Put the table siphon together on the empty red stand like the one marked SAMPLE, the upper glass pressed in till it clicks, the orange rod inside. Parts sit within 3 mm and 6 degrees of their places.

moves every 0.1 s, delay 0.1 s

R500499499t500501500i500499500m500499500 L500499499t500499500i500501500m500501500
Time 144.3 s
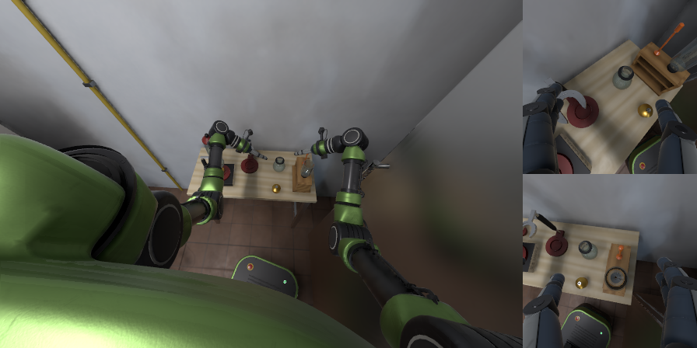C558 R561665384490585551598501518126t500425646i512574647m488574647e567641276 L493683402552576539563496423126t500575645i512426647m488426647e453646307

R498494498500501501500t500509500i500491500m500491500 L506497493502497500500t500491500i500509500m500509500
R494485498499502502500t500512500i500488500m500488500 L516493483505493500500t500488500i500512500m500512500
R489473497498504504500t500511500i500489500m500489500 L526489473508488499500t500489500i500511500m500511500
R485462497497506505500t500510499i500490499m500490499 L532486467511484499500t500489500i500511500m500511500
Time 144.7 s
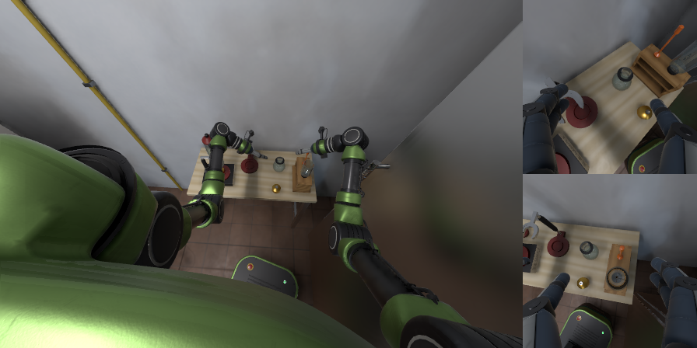C559 R560663383489586551599502517111t500435646i512563647m488563647e567640276 L495683399551575543566498425112t500565646i512436647m488436647e454648304

R481452496496509507500t500511500i500489500m500489500 L533485465513482498500t500489500i500511500m500511500
R478445496494511509500t500511500i500489500m500489500 L534485464514481498500t500489500i500511500m500511500
R475439497493513511500t500501500i500499500m500499500 L534485464514481498500t500489500i500511500m500511500
R474436497493514512500t500511500i500491500m500491500 L534485465514480498500t500489500i500511500m500511500
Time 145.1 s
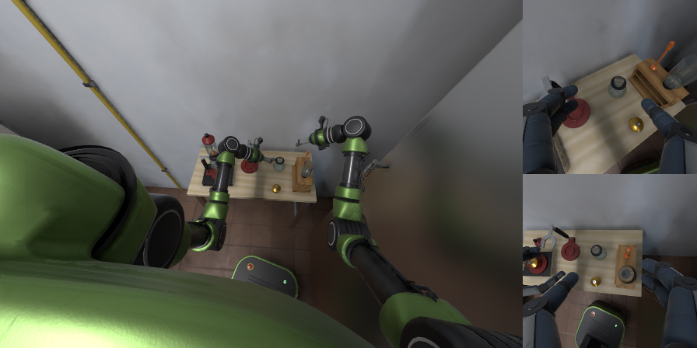C558 R554649383487587548599511507086t500447646i512551647m488551647e566639279 L506678390541568561579506440086t500552646i512449647m488449647e456654285

R473435497493514513500t500503500i500496500m500496500 L533485465514480498500t500495500i500504500m500504500
R473435496493514512500t500504500 L533485465514480498500t500482498i500514499m500514499
R473435496493514512500t500510500i500492500m500492500 L533485465514482499500t500496500i500503500m500503500
R473435496493514512500t500523497i500483499m500483499 L532485466513484499500t500482497i500515498m500515498
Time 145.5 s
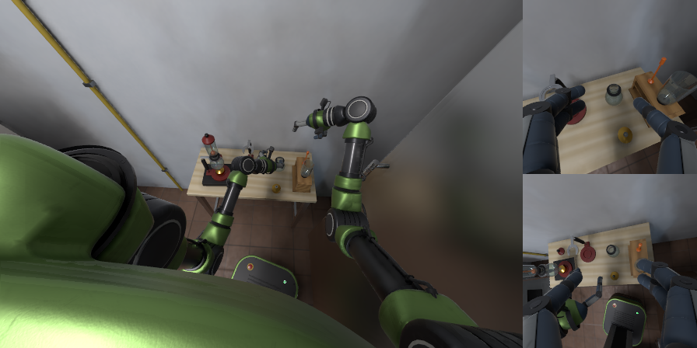C558 R546629382483589543597523490078t500452646i512547647m488547647e564634286 L516674380526557578591513460061t500538645i512461647m488461647e454657266

R473435496493514513500t500506500i500495500m500495500 L526487473510488498500t500506500i500496500m500496500
R473435497493514512500t500491500i500506500m500506500 L516491483
R474438497494512511500 Lt500511501
R476444497495510509500
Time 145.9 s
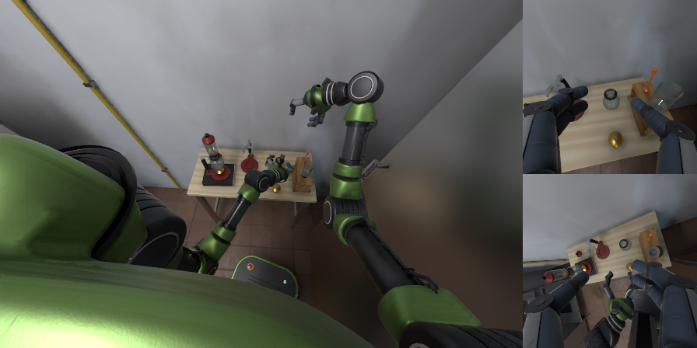C558 R537608382478589539590534473066t500458646i512542647m488542647e562627294 L523670372516549586595515473063t500540645i512460647m488460647e450656259

R482457497497507507500 L501499498
R489474497t500499500
hold
hold
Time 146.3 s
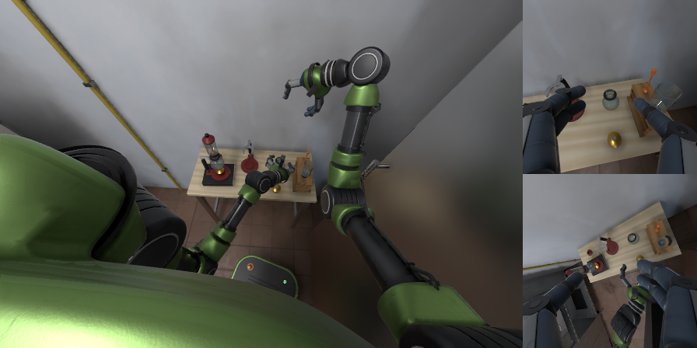C558 R532596381474589537585539465076t500453646i512546647m488546647e560620299 L524670372516548586595515474068t500543645i512458647m488458647e450656258

hold
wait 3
R500499498
R500499497 L500498498
hold
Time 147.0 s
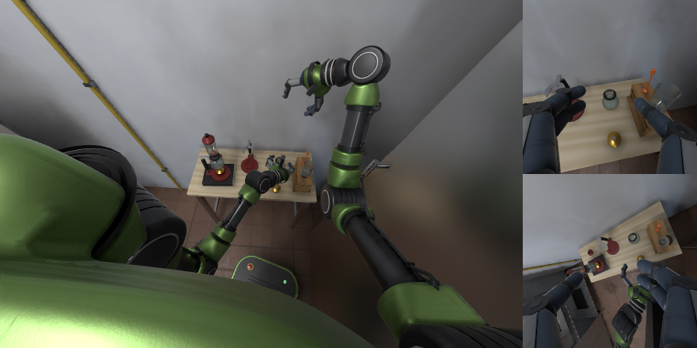C558 R532595381474589538585540465076t500453646i512546647m488546647e559620300 L524670372516548586595515474068t500543645i512458647m488458647e450656258

hold
R500499498
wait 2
L500500499
R500502498 L500502499
R500507498e500507501 L500507499e501508501
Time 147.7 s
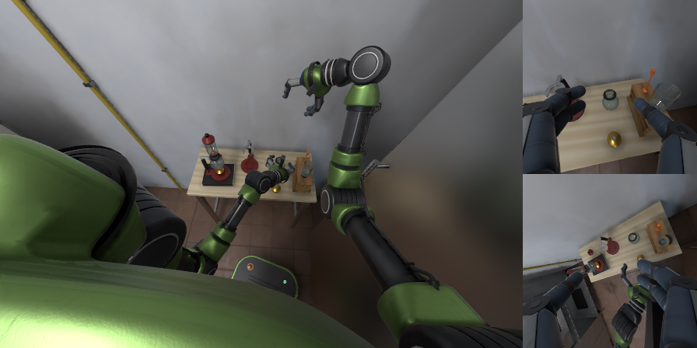C558 R532595381474589538585540465076t500453646i512546647m488546647e559620300 L524670372516548586595515474068t500543645i512458647m488458647e449656258

R500513498e500513501 L500513499e501515501
R500520499e500520502 L500520499e501523501
R501525499e500525501 L500526499e501526501
R501532499e500530499 L500531499e500528500
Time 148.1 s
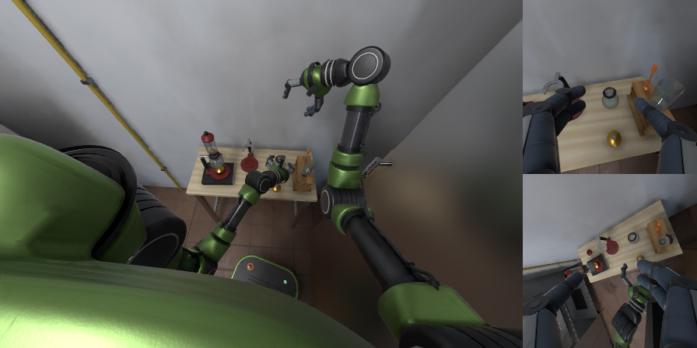C558 R532595381474589538585540465076t500453646i512546647m488546647e559619300 L524670372516548586595515474068t500543645i512458647m488458647e450655258

R501534499e500532498 L500534499e500529500
R500532498e500531499 L500532499e500529500
R500529498e500529500 L500530499e500529501
R500528498e500528501 L500528499e501529501
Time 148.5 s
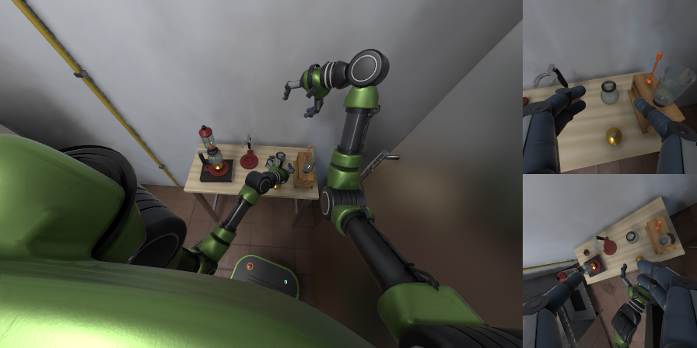C558 R532597381474589538585540465076t500453646i512546647m488546647e559620299 L524671372517548586595515474068t500543645i512458647m488458647e449655258

R500528499e500528501 L500528499e501529501
R500529499e500528500 L500529499e500529501
R500528499e500528501 L500528499e501528501
R500526499e500527501 L500527499e501528501
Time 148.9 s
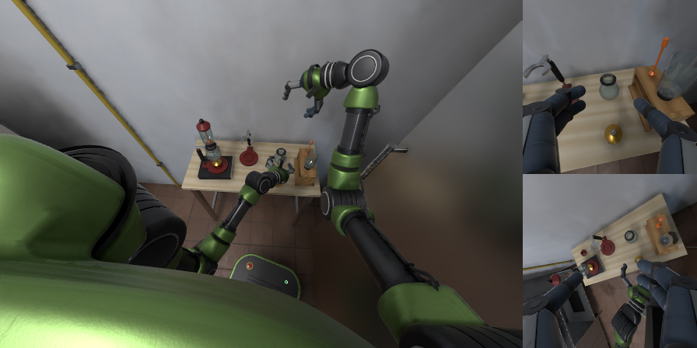C558 R532597381474589538585540465076t500453646i512546647m488546647e559620299 L524672372516548586595515474068t500543645i512458647m488458647e449655258

R500527498e500527501 L500527498e500528501
R500526498e500527501 L500526498e501528501
R500528498e500528500 L500527499e501528501
R500526499e500527501 L500526499e501528501
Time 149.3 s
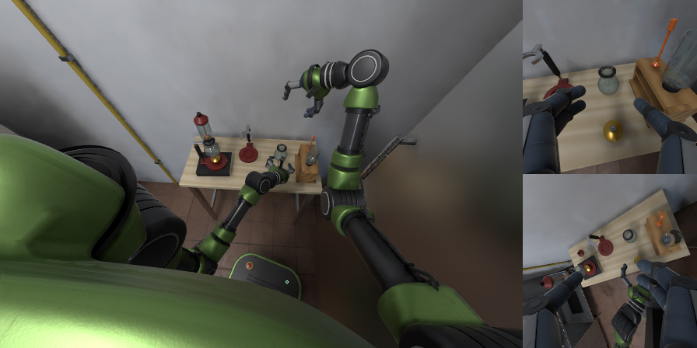C558 R532597381474589538585540465076t500453646i512546647m488546647e559620299 L524671372516548586595515474068t500543645i512458647m488458647e449655258

R500527499e500527501 L500527499e501528501
R500528499e500528501 L500528499e501528501
R500527499e500528501 L500528499e501529501
R500529498e500529500 L500529499e501529501
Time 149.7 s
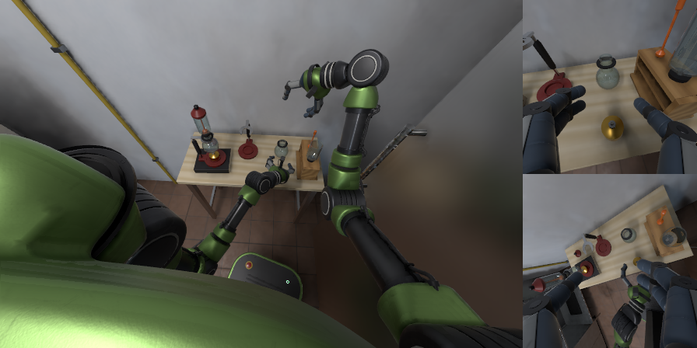C558 R532597381474589538585540465076t500453646i512546647m488546647e559620299 L524671372516548586595515474068t500543645i512458647m488458647e449655258

R500527498e500528501 L500527499e501529501
R500528498e500528501 L500527499e501529501
R500527499e500527501 L500527499e501529501
R500524499e500526502 L500524499e501529502
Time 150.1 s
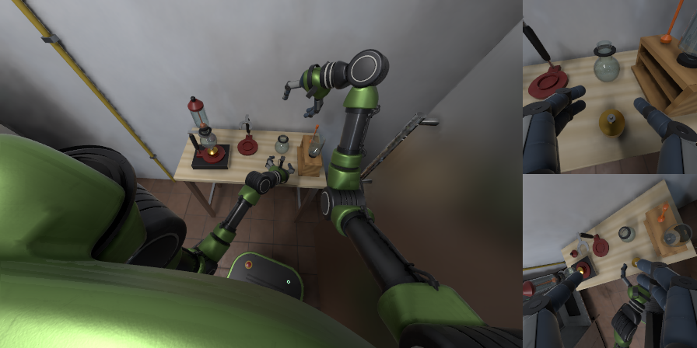C558 R532597381474589538585540465076t500453646i512546647m488546647e559620299 L524671372516548586595515474068t500543645i512458647m488458647e449655258

R500519499e500522504 L500520499e501527502
R500513499e500515503 L500513499e501520502
hold
hold
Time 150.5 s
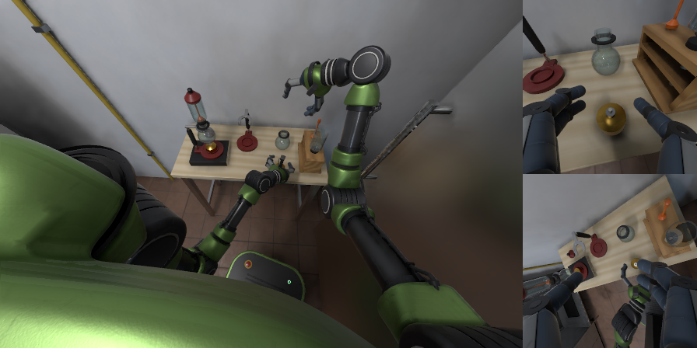C558 R532595381474589538585540465076t500453646i512546647m488546647e559619300 L524670372516548586595515474068t500543645i512458647m488458647e449656258

hold
hold
L500516500
L500530500
L500537500
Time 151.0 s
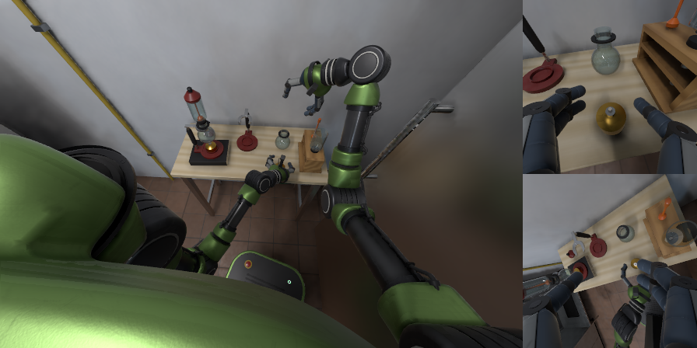C558 R532595381474589538585540465076t500453646i512546647m488546647e559620300 L524670372517548586595515474068t500543645i512458646m488458647e449656258

L499533499501500500500
L499522499
hold
L500504499
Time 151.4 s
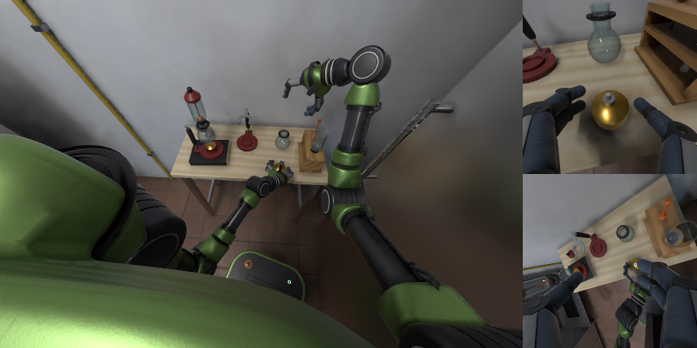C558 R532595381474589538585540465076t500453646i512546647m488546647e559620300 L524681372516548586595515474068t500543645i512458647m488458647e449656257

hold
hold
hold
Lt500495500i500505500m500505500
hold
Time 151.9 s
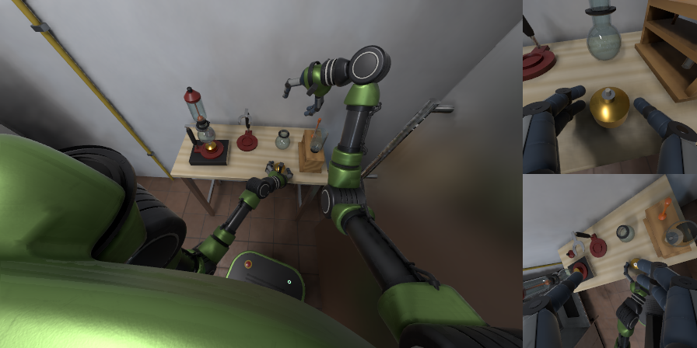C558 R532595381474589538585540465076t500453646i512546647m488546647e559620300 L523682372517548586595515474068t500543645i512458647m488458647e449656257

Lt500495500i500505500m500505500
Lt500495500i500505500m500505500
Lt500495500i500505500m500505500
Lt500495500i500505500m500505500
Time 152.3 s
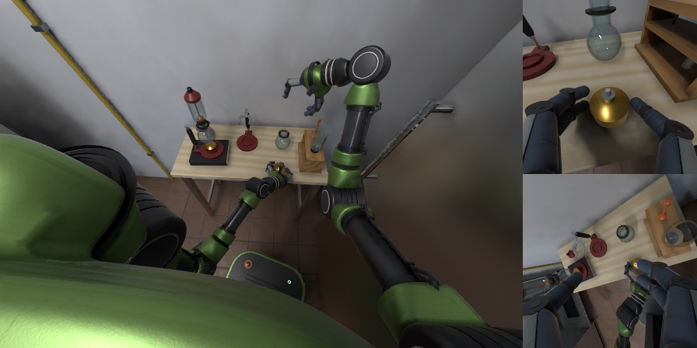C558 R532595381474589538585540465076t500453646i512546647m488546647e559620300 L524682372517548586595515474055t500537646i512464647m488464647e449656257

Lt500495500i500505500m500505500
Lt500498500i500505500m500505500
Lt500501500i500505500m500501500
Lt500501500i500505500m500499500
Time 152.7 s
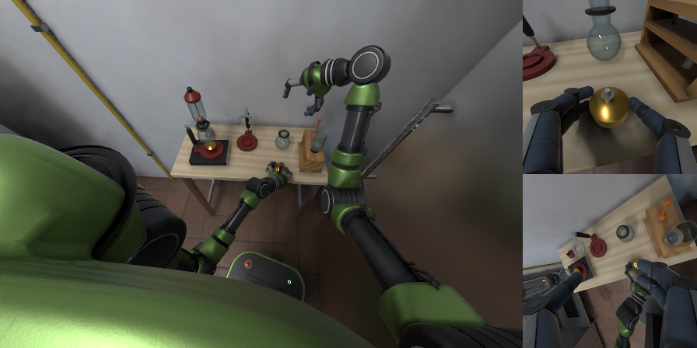C558 R532595381474589538585540465076t500453646i512546647m488546647e559620300 L524682372517548586595515474048t500533646i512470647m488468647e449656257

Li500505500
Li500505500
Li500505500m500501500
Li500501500
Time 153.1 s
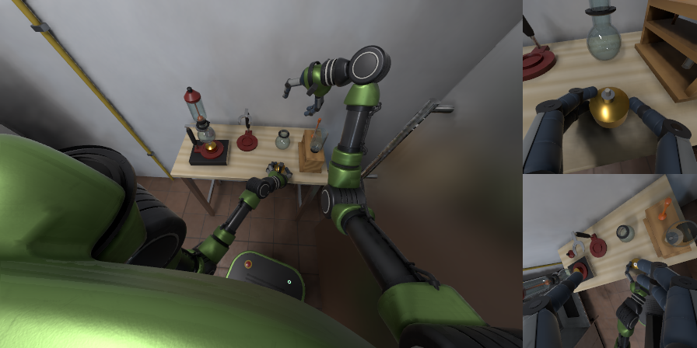C558 R532595381474589538585540465076t500453646i512546647m488546647e559620300 L523682372517548586595515474046t500534646i512475647m488467647e449656257

Lt500494499i500503499m500504499
Lt500489498i500507498m500508499
Lt500486497i500510497m500511498
hold
L498495500t500487497i500510497m500512498
L494487503
L484479511
L470473521i500509498
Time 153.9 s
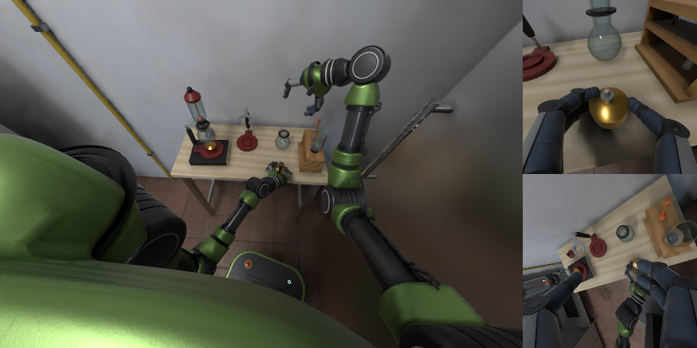C558 R532595381474589538585540465076t500453646i512546647m488546647e559620300 L523681372517548586595515474041t500531645i512478646m488468647e449656257

L455475530
L443481534
L438490537
L437497540500498501500
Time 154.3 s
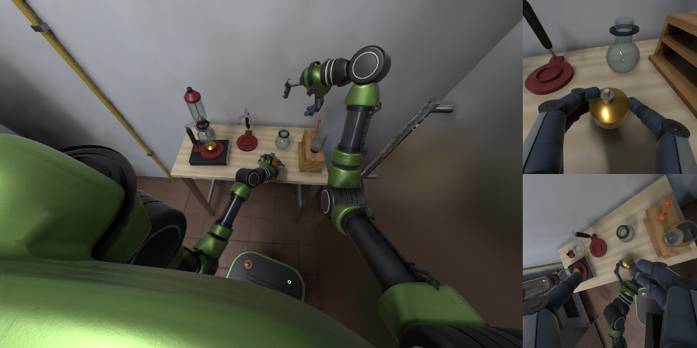C558 R532595381474589538585540465076t500453646i512546647m488546647e559620300 L511674380517548586595515473041t500531645i512478646m488468647e451656258

L439500543500497501500
L441501547500496501500
L446500546500495500500
L453499543500494500500
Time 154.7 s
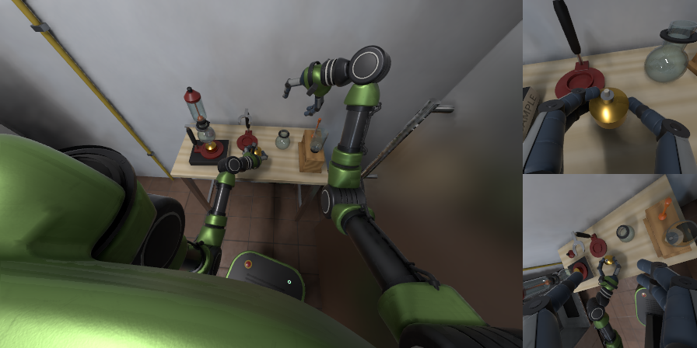C558 R532595381474589538585540465076t500453646i512546647m488546647e559620300 L492673394515548586596515475041t500531645i512478646m488468647e454657265

L464499533
L479498520
hold
hold
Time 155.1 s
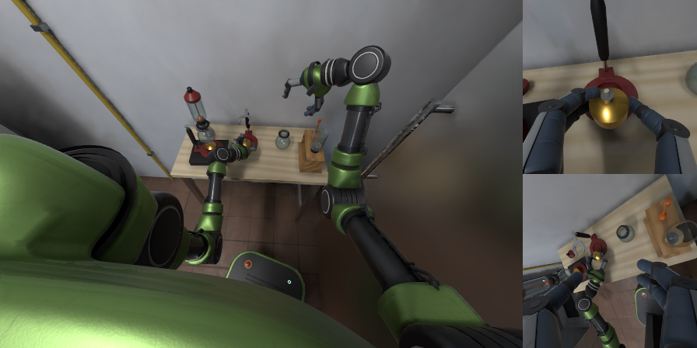C558 R532595381474589538585540465076t500453646i512546647m488546647e559620299 L479674405511548587597515479041t500531645i512478646m488468647e454656275

R501499498
L500499499501499500500
hold
hold
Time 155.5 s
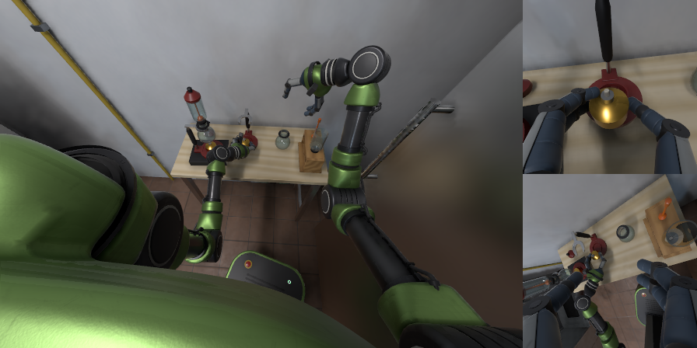C558 R532595381474589538585540465076t500453646i512546647m488546647e559620300 L478674406510548587597515480041t500531645i512478646m488468647e454656275

hold
L503499507501500501500
L506500516501500502500
L508501523
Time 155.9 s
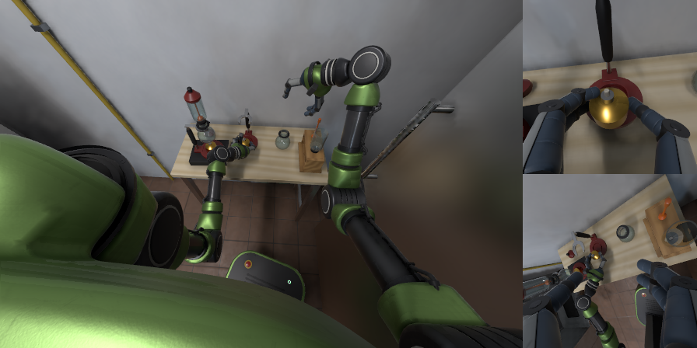C558 R532595381474589538585540465076t500453646i512546647m488546647e559620300 L479674407510547588597515481041t500531645i512478646m488468647e454656275

L507503525
L506504521
L504506515
L502507508
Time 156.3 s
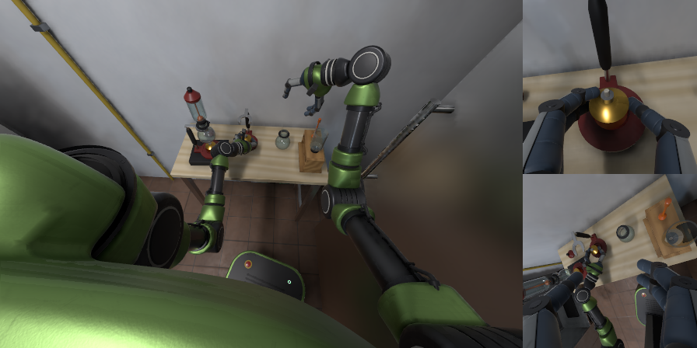C558 R532595381474589538585540465076t500453646i512546647m488546647e559620299 L481675415509547588597517481041t500531645i512478646m488468647e454655282

L501508503
L500508500
L500507499
hold
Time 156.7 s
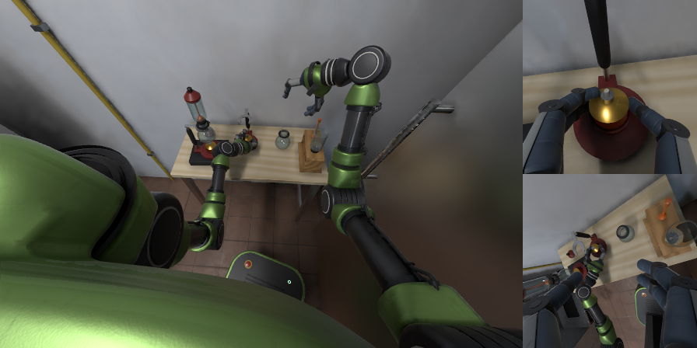C558 R532595380474589538585540465076t500453646i512546647m488546647e559620299 L481678416509547588597517481041t500531645i512478646m488468647e455654285

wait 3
Lt500494499i500504499m500506499
Lt500500499i500501500m500501500
Lt500502500i500499500m500499500
Lt500503500i500497500m500497500
Lt500503500i500496500m500496500
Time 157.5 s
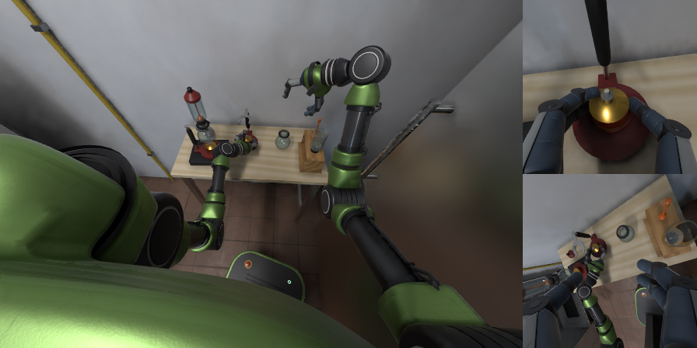C558 R532595381474589538585540465076t500453646i512546647m488546647e559620300 L481679416509547588597517481045t500534645i512477646m488467647e455654284

Lt500507500i500487500m500492500
Lt500515501i500477500m500485500
Lt500522501i500472500m500479500
Lt500519500i500477500m500482500
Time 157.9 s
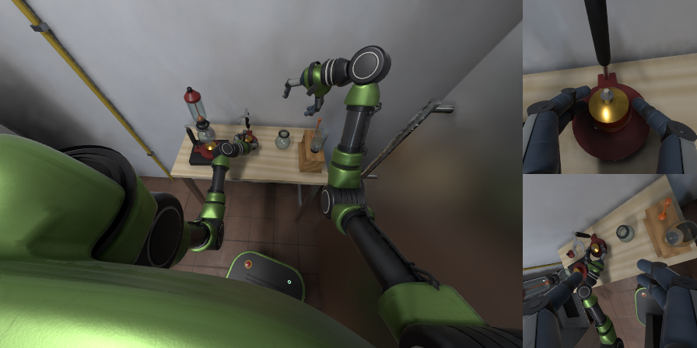C558 R532595381474589538585540465076t500453646i512546647m488546647e559620299 L481679416509547588597517481069t500544646i512460647m488456647e454654284

Lt500511499m500490499
hold
Lt500501500
L500498492
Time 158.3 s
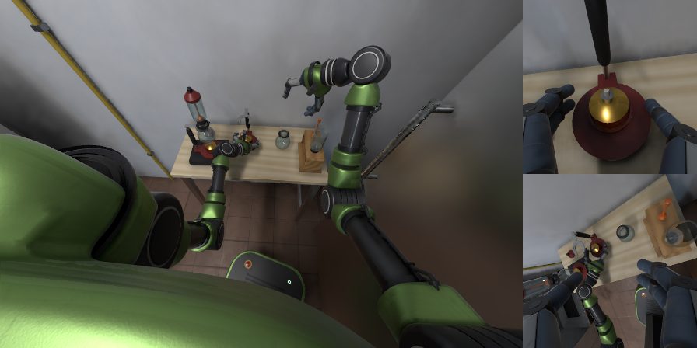C558 R532595381474589538585540465076t500453646i512546647m488546647e559620300 L481679416509547588597517481099t500559645i512443647m488443647e454654284

L498497479
L497496467
L496495461
L502491464499501498500
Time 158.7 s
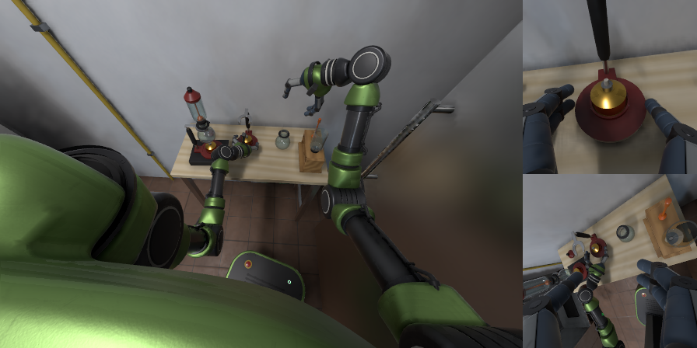C558 R532595380474589538585540465076t500453646i512546647m488546647e559620299 L480678410509547588597517481100t500559646i512442647m488442646e454655280

L512484473496502495500
L526474480493503492500
L539465484491503491500
L549460485490503491500
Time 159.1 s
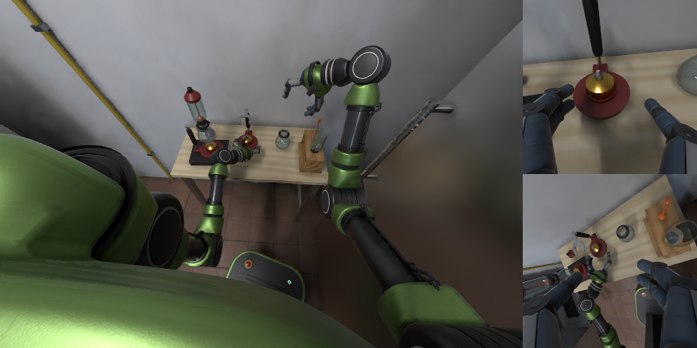C558 R532595381474589538585540465076t500453646i512546647m488546647e559620300 L485673402514551585597510478100t500559646i512442647m488442646e454656273

L556460486489503492500
L561466491487502493500
L564475501484501496500
L566481511483499499500
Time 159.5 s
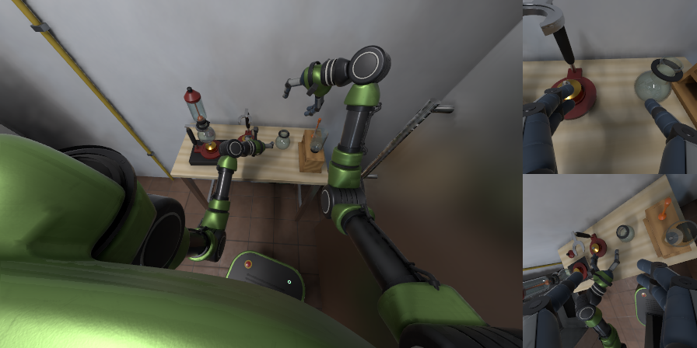C558 R532595381474589538585540465076t500453646i512546647m488546647e559620300 L502662398520559578597499476100t500559646i512442647m488442646e456656277

L566483519484498502500
L561483521486497504500
L550484520487497506500
L535487514490497505500
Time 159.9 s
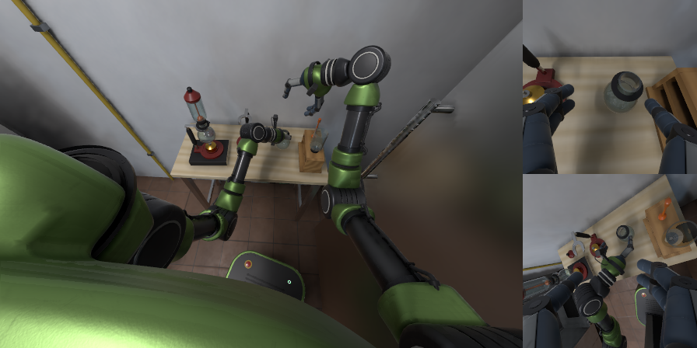C558 R532595381474589538585540465076t500453646i512546647m488546647e559620299 L522657404517572567598497478100t500559646i512442647m488442646e464651293

hold
L508496502
hold
hold
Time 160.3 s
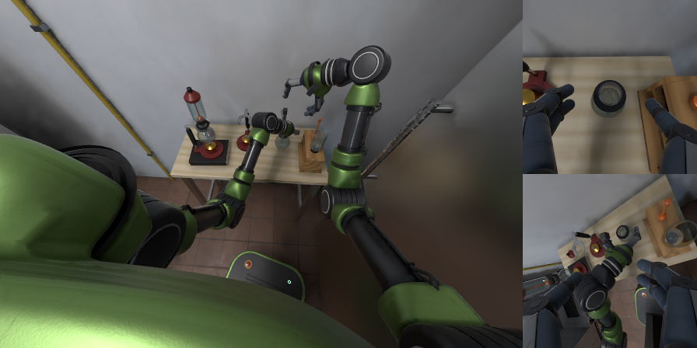C558 R532595380474589538585540465076t500453646i512546647m488546647e559620299 L528655406513577562598499480100t500559646i512442647m488442646e471646303

hold
L500516503500501501500
L501533506
L501550508
L501555509500500500500
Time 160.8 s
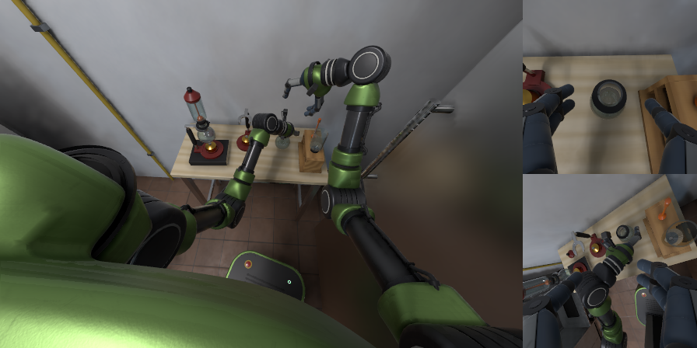C558 R532595380474589538585540465076t500453646i512546647m488546647e559620299 L528659407513578562598500480100t500559646i512442647m488442646e471647303

L501550507
L501539505
L501524502500500500500
hold
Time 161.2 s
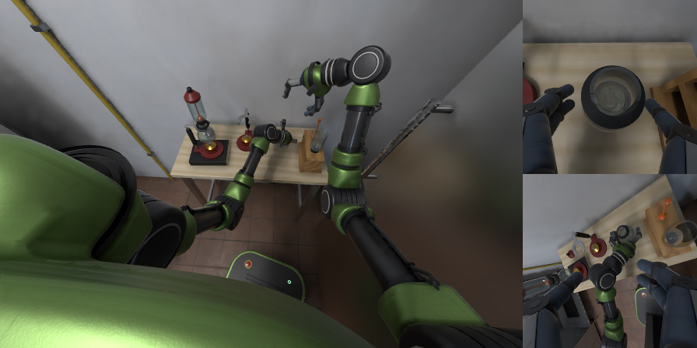C558 R532595380474589538585540465076t500453646i512546647m488546647e559620299 L529675410513578562598500480100t500559646i512442647m488442646e470647301

hold
hold
hold
Lt500496500i500503500m500505500
Lt500495500i500504500m500506500
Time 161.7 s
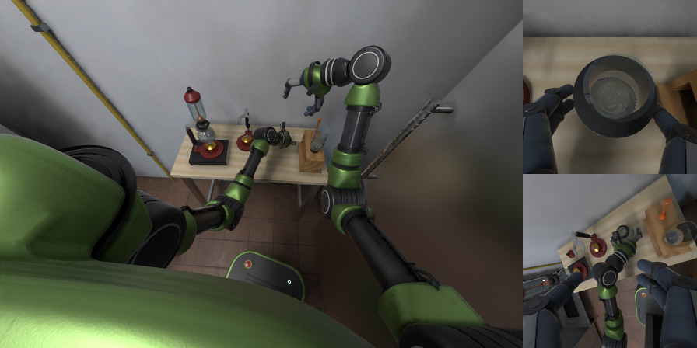C558 R532595380474589538585540465076t500453646i512546647m488546647e559620299 L529678411513578561598500480100t500559646i512442647m488443646e470647301

Li500504500m500506500
Lt500495500i500504500m500506500
Lt500495500i500504500m500506500
Lt500495500i500504500m500506500
